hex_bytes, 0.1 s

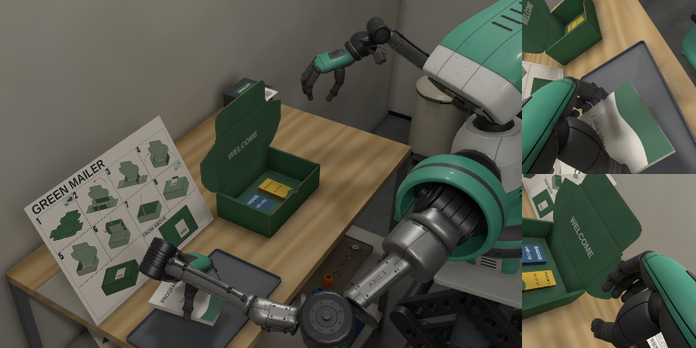R 148 918 1553, -22 97 -2, -96 -22 -15, 36, tips 15 21 124, 21 72 125, 4 72 125, -12 72 122, -28 75 109. L -134 1073 996, 2 100 0, -40 0 -91, 96, tips 15 11 123, 21 -105 124, 4 -104 125, -13 -103 122, -27 -95 107. Base. Camera 1954, 0 60 80, 100 1 0

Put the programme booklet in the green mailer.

83F8CC7997E67C48DCA307FE8108008008008008008008008008008008017F380081C6CA7BC7F97F57021C2800800800800800800800800800800800800800800800800800800
